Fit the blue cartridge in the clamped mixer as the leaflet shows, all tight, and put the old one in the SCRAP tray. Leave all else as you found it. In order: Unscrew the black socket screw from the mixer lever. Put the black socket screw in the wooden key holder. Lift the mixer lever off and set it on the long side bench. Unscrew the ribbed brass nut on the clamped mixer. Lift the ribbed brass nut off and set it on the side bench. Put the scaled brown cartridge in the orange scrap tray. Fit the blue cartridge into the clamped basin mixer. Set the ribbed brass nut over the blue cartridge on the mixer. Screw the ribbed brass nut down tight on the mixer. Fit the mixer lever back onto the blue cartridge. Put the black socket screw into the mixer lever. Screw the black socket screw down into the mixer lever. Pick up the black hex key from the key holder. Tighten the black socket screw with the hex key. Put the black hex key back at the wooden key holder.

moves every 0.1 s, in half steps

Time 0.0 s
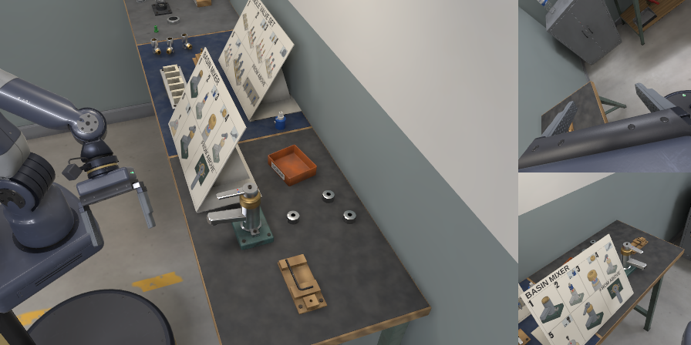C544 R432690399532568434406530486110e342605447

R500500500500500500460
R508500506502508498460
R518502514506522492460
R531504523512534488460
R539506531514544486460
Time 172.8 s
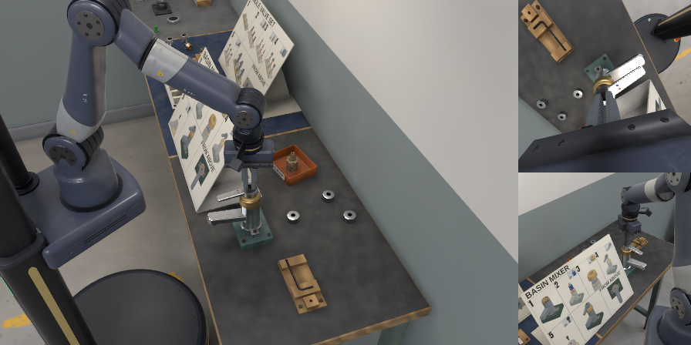C544 R494707450500600500401500511008e425600462

R500500502500610500500
R500500502500610500500
R502500502500610500500
R502500502502612500500
R502500500502610500500
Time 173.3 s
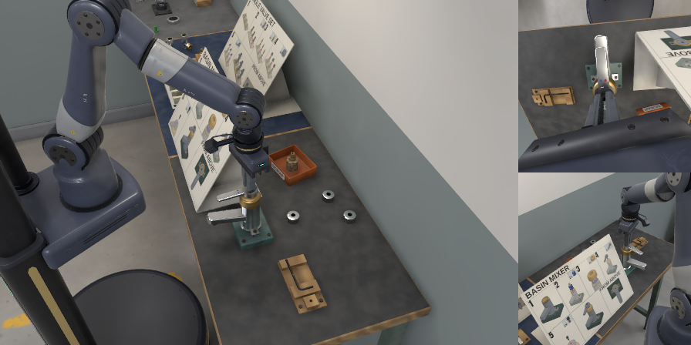C544 R494707451500600500459500591008e425600462

R502500500500610500500
R502500500500610500500
R504500500500612498500
R504500498500610498500
R502500498498612500500
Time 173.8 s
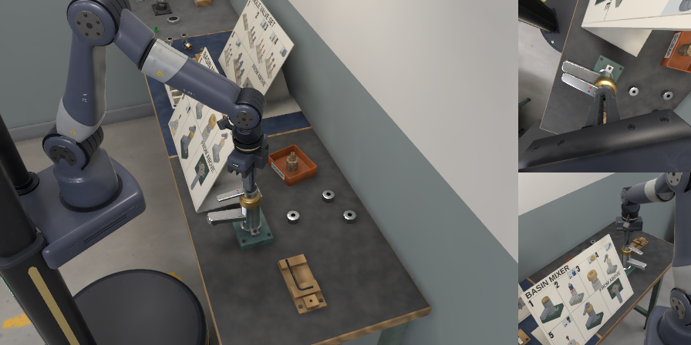C544 R494707451500600501557500582008e425600462

R502500498498612500500
R502500498500612500500
R502500498500612498500
R502500496498612500500
R502500496498612500500
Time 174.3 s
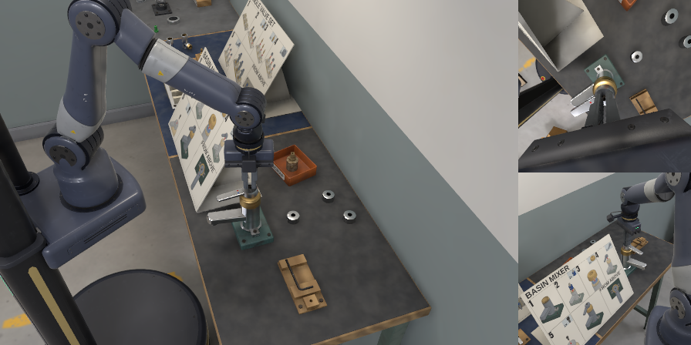C544 R494707451500600500600500501008e425600462

R500500496500610500500
R500500496500612500500
R500500496498610500500
R500500496498612500500
R498500498498612500500
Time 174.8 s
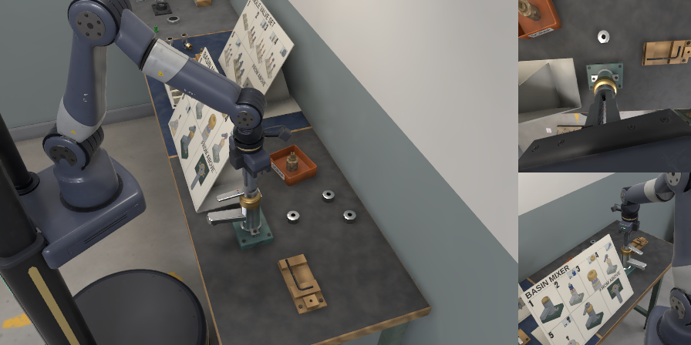C544 R494707451500600500543500410008e425600462

R498500498500606500511
R498500498500566500500
R498500498500526502500
hold
hold
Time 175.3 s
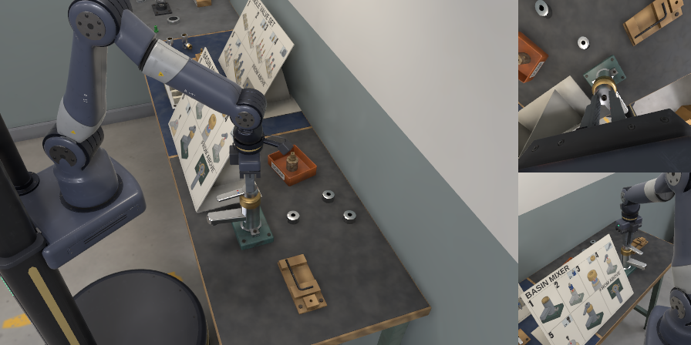C544 R494707450500600500504500400019e425600462

hold
hold
R500498500500452498500
R500498500500406498500
R498500500500390500500
R498500500500390500500
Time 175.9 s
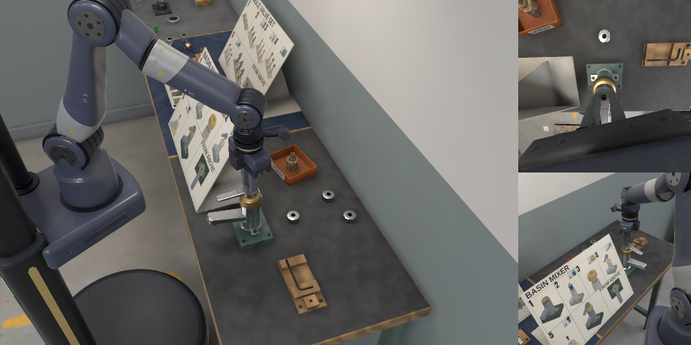C544 R494707450500600500564500423019e425600462

R500500500500388500500
R500498500500388498500
R498500500500390498500
R498500500500390500500
R500500500500388500500
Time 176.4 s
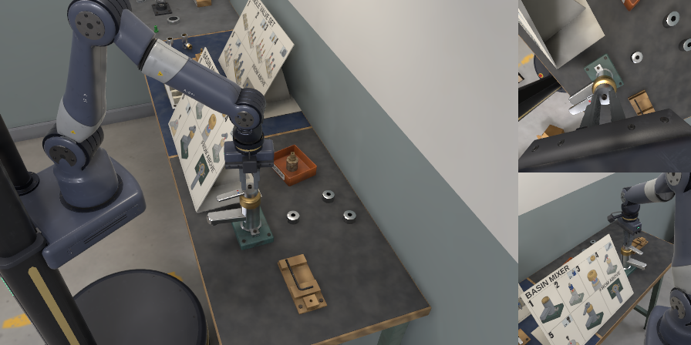C544 R494707450500600500600500506019e425600462

R500498500500388500500
R498498500500388500500
R498500500500390500500
R500500500500390500500
R500500500500386500500
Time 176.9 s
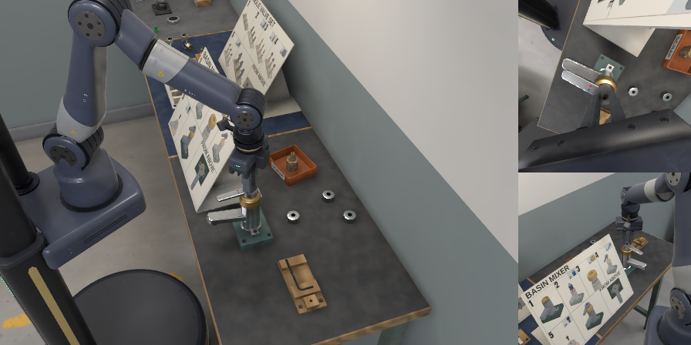C544 R494707450500600500536500593019e425600462

R498498502500388500500
R498500502500390498500
R500500500500390498500
R500498498500390500500
R498498500500390500500
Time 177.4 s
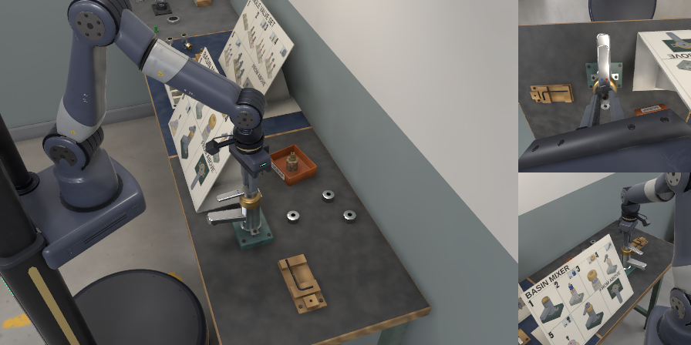C544 R494707450500600500438500578019e425600462

R498500500500388500500
R500500500500388500500
R500500500500388500500
R498500500500388498500
R498500500500390498500
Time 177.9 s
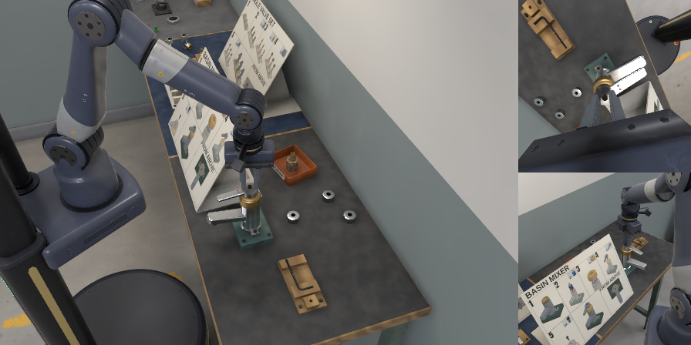C544 R494707451500600500401500486019e425600462

R500498500500390500500
R500498500500388500500
R500500500500388498500
R498500500500394498481
R498498500500434500500
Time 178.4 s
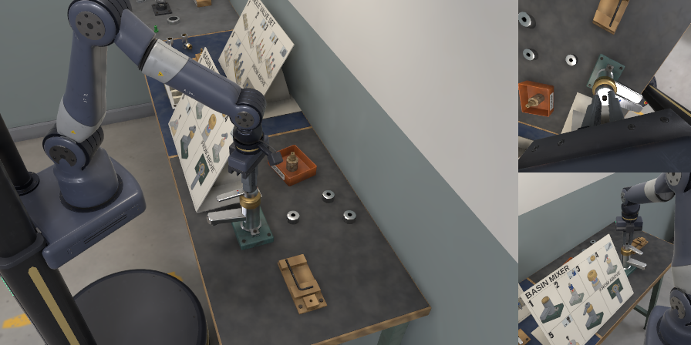C544 R494707450500600500457500410011e425600462

hold
hold
hold
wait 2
R500500500500546500500
R500500500498592500500
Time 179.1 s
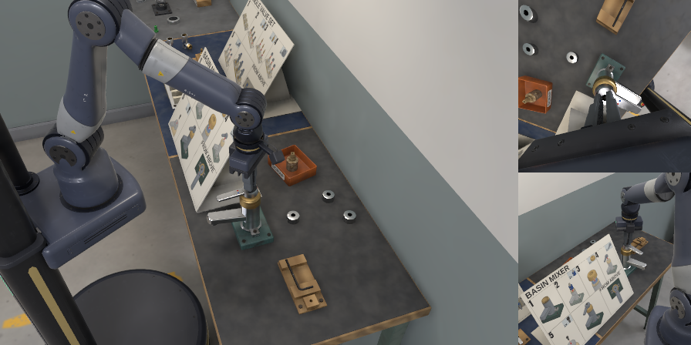C544 R494707451500600500456500410009e425600462

R500500500498608500500
R500500500500612500500
R500500500500614500500
R500500500500612500500
R500500500500612500500
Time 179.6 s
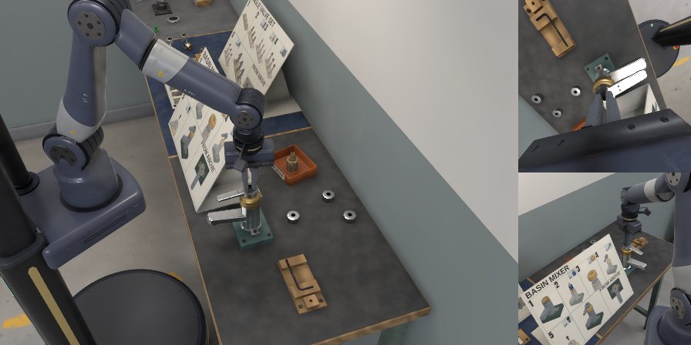C544 R494707451500600500400500501009e425600462

R500500500500610500500
R500500500500612500500
R500500500500612500500
R500500500500612500500
R502500500500610500500
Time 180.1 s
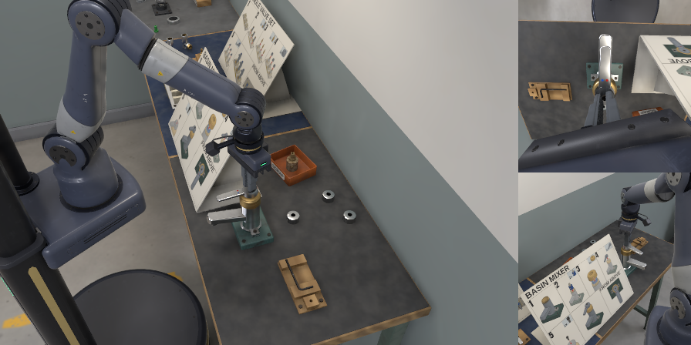C544 R494707451500600500450500586009e425600462

R502500500500612500500
R502500500500610500500
R502500500500612500500
R502500498500612498500
R502500498500612498500
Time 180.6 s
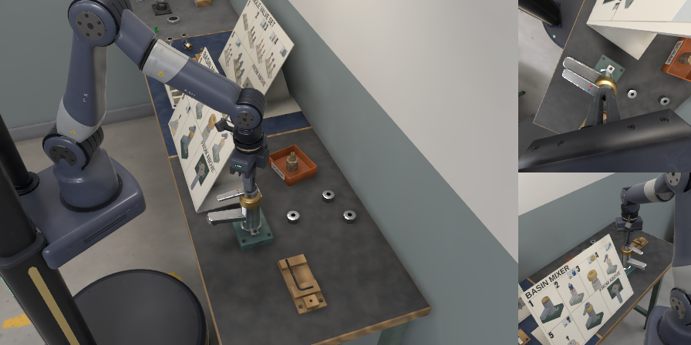C544 R494707451500600500549500587009e425600462

R502500498500612500500
R502500498500610500500
R502500498498612500500
R500500498498612500500
R500500498500612500500
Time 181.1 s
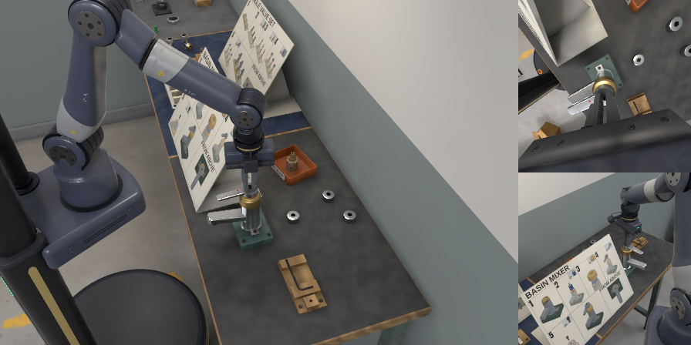C544 R494707451500600500600500501009e425600462

R500500498500612500500
R500500498498610500500
R500500498498612500500
R500500498500614500500
R500500498500614500500
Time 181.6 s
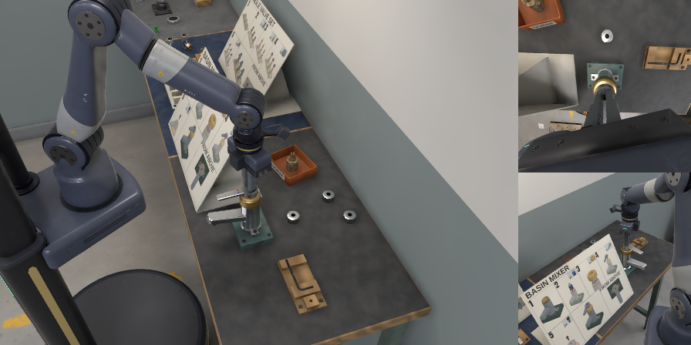C544 R494707451500600500551500414008e425600462

R500500498500604500511
R500500498498564500500
R500500500498524500500
hold
hold
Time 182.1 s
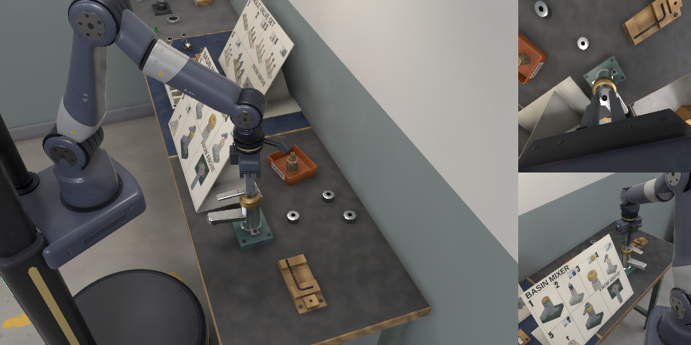C544 R494707451500600500504500400019e425600462

hold
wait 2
R498500500500454500500
R498500500500408500500
R500498500500390500500
R500498500500388500500
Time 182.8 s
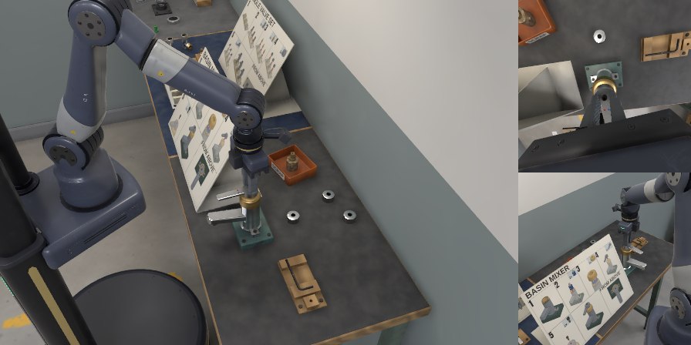C544 R494707451500600499555500416019e425600462

R498500500502388500500
R498500500502388500500
R500500500500390500500
R500498500500390500500
R500498500500388500500
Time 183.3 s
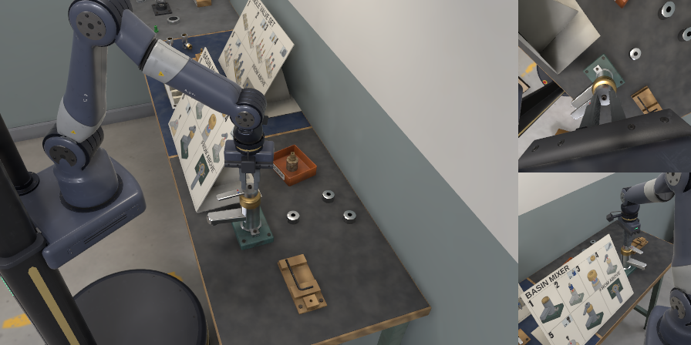C544 R494707451500600500600500505019e425600462

R498500500500390498500
R498500500500390498500
R498500500500388500500
R500498500500386500500
R500498500500390500500
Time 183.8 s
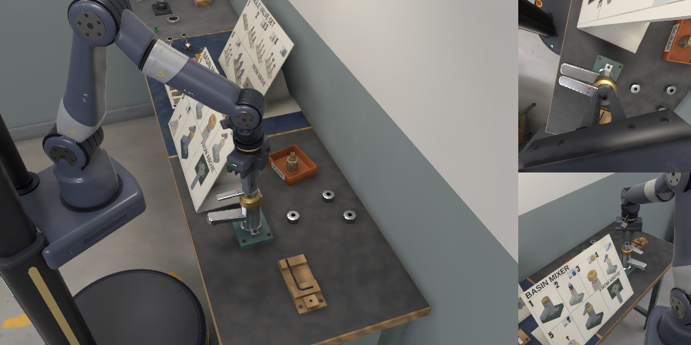C544 R494707451500600500547500588019e425600462

R500500500500388500500
R498500500500388500500
R498500500500390500500
R498498500500388500500
R500500500500388500500
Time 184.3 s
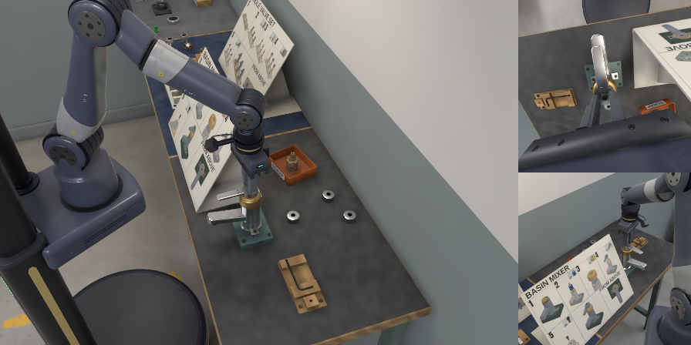C544 R494707451500600500447500585019e425600462

R500500500500390498500
R500500500500390498500
R498498500500386500500
R498498500500388500500
R500500500500388500500
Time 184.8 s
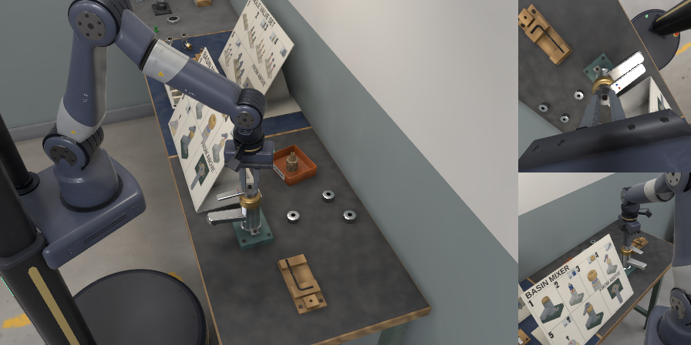C544 R494707451500600500400500506019e425600462

R500500500500390498500
R500500500500388498500
R498498500500388500500
R498498500500398500481
R500500500500436500500
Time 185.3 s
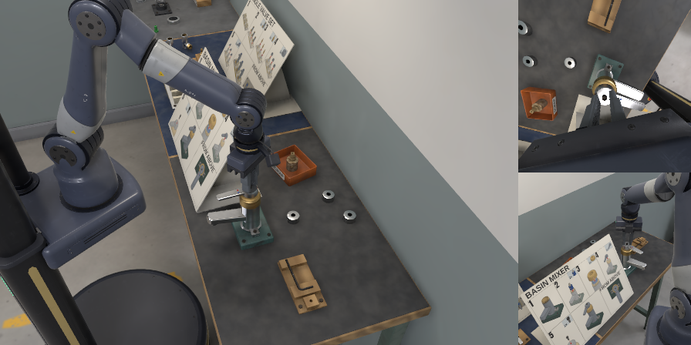C544 R494707451500600500451500413018e425600462

R500500500500478500500
hold
hold
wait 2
R498500500500546498500
R498500500500590500500
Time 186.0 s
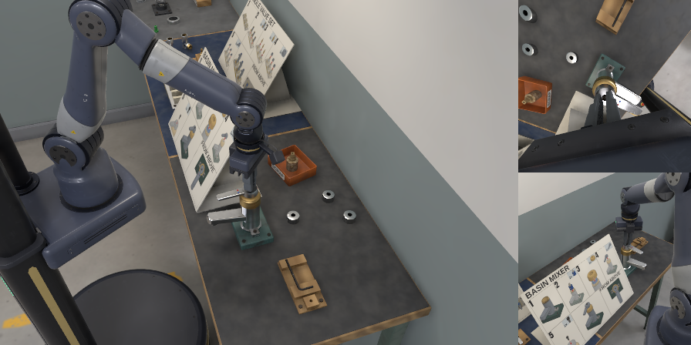C544 R494707451500600500448500415009e425600462

R498500500500606500500
R500500500500606500500
R500500500500610500500
R500500500500608500500
R500500500500608500500
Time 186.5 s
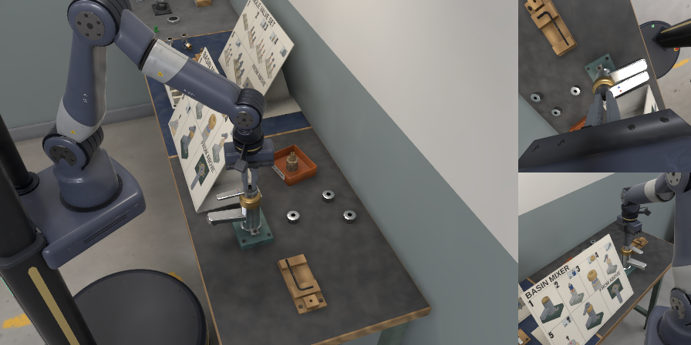C544 R494707450500600500400500498009e425600462

R500500500500608500500
R500500500500610500500
R500500500500610500500
R502500500500608500500
R502500500502608500500
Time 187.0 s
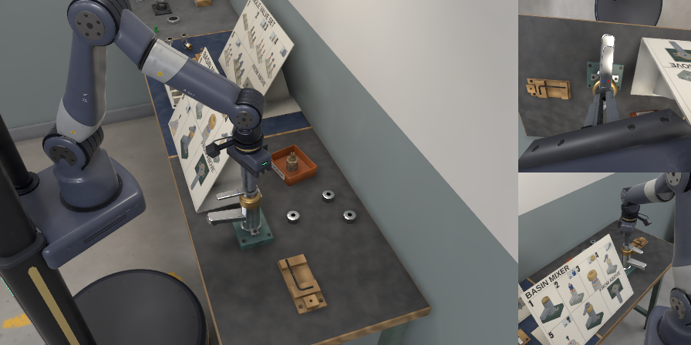C544 R494707451500600500445500583009e425600462

R502500500502610500500
R502500500500610500500
R502500500500608500500
R502500498500608500500
R502500498500610500500
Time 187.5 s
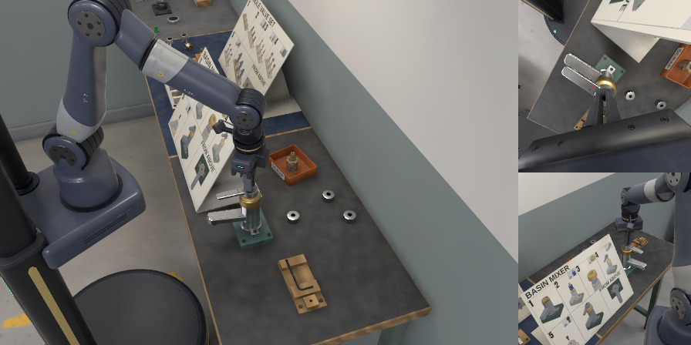C544 R494707451500600500541500591009e425600462

R502500498500602500500
R500500498500562500500
R500500500500522500500
hold
hold
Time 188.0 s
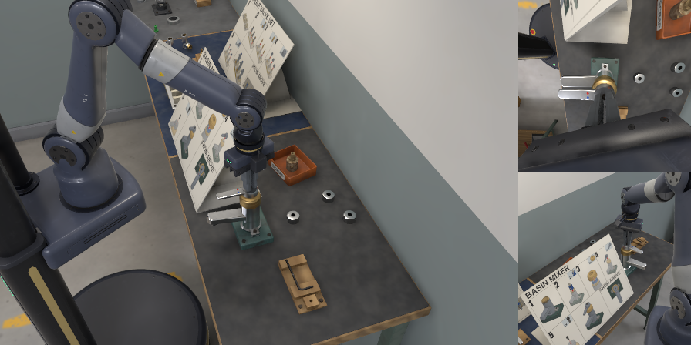C544 R494707450500600500580500561008e426601462

R500500500500500498511
hold
R498500500
hold
hold
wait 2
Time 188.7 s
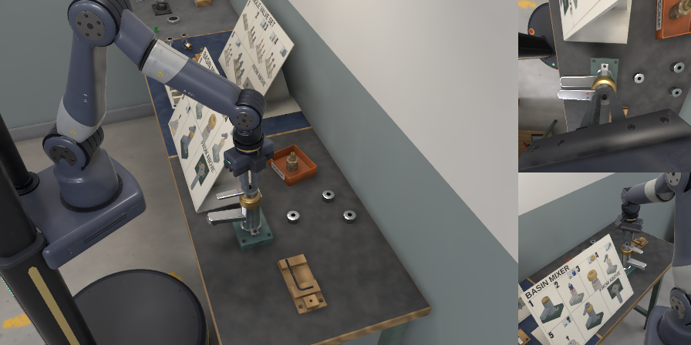C544 R494707450500600500580499561019e425600462

R498478500
R500460498498500500503
R504464488492494498500
R509482478486486494500
R513498472478478493500
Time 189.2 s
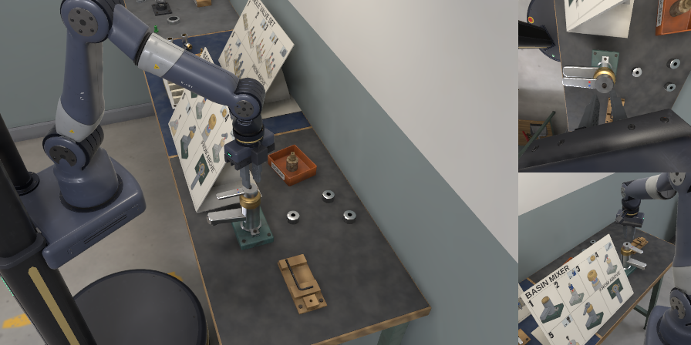C544 R496701447504600493575502566022e422599463

R513506468472470491500
R513510468470466491500
R515510468470464493500
R515512466470460493500
R515512466470460493500
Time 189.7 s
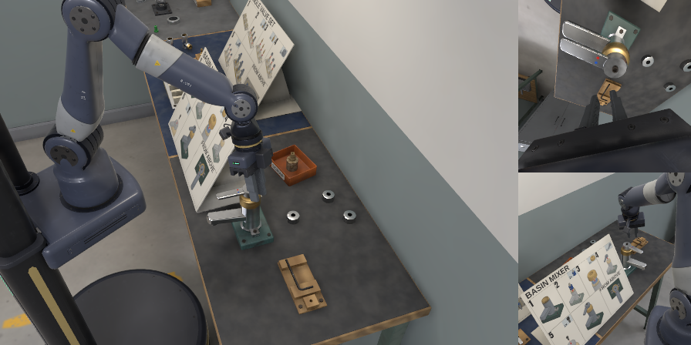C544 R500704438518594470549518585022e422599464

R517510466470458495500
R519512465468454497500
R519514463470454497500
R519514463470452499500
R521514461472448501500
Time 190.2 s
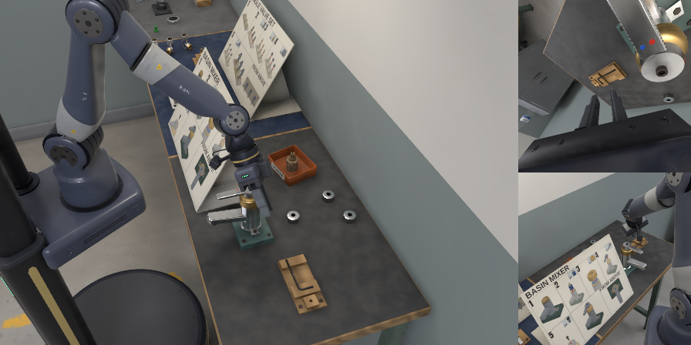C544 R505708429537582457510543590022e424600463

R521516461474446501500
R521516461474446503500
R521518461474444505500
R521520463478444505500
R521522465480444505500
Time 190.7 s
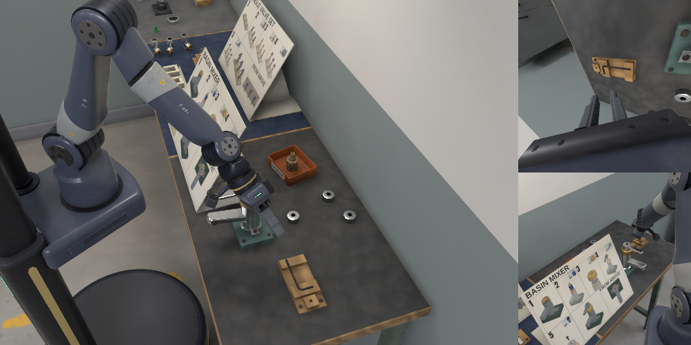C544 R511713419555575464465560572022e428602457

R521524467482444506500
R521526469482444508500
R517528472484446508500
R513532476486446510500
R510536482488444512500
